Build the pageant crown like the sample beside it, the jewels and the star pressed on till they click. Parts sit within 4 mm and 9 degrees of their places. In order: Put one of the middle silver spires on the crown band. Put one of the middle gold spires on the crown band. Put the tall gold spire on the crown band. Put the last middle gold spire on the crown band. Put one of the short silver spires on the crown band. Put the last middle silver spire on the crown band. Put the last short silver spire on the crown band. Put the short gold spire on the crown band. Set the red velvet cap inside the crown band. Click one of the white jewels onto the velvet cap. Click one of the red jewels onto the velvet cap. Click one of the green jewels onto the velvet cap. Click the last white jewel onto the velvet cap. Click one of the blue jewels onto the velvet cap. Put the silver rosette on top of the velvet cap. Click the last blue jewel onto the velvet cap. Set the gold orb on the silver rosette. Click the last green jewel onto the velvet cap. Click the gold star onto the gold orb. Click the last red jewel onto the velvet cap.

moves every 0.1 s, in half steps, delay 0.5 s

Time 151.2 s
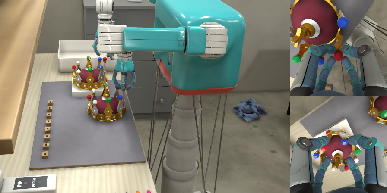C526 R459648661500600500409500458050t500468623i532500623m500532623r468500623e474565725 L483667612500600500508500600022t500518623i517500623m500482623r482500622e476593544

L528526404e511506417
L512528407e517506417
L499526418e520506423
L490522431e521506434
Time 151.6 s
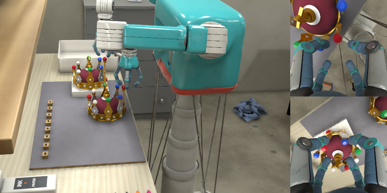C526 R459648661500600500409500458050t500468623i532500623m500532623r468500623e474565725 L489661606500600500508500600049t500531623i531500623m500469623r469500623e476588538

L488518453e516504451
L492516473
L495508490
hold
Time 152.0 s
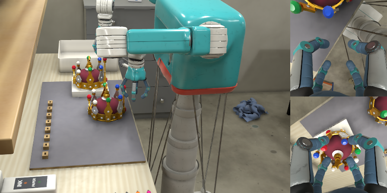C526 R459648661500600500409500458050t500468623i532500623m500532623r468500623e474565725 L495667583500600500508500600050t500532623i532500623m500468623r469500623e479589515

hold
hold
hold
hold
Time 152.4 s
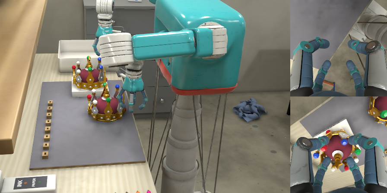C526 R459648661500600500409500458050t500468623i532500623m500532623r468500623e474565725 L493671574500600500508500600050t500532623i532500623m500468623r469500623e482590508

hold
hold
hold
hold
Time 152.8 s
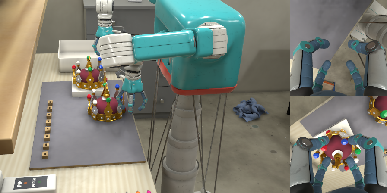C526 R459648661500600500409500458050t500468623i532500623m500532623r468500623e474565725 L493671574500600500508500600050t500532623i532500623m500468623r469500623e482590508

hold
hold
hold
hold
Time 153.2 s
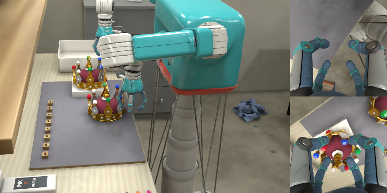C526 R459648661500600500409500458050t500468623i532500623m500532623r468500623e474565725 L493671574500600500508500600050t500532623i532500623m500468623r469500623e482590508

done
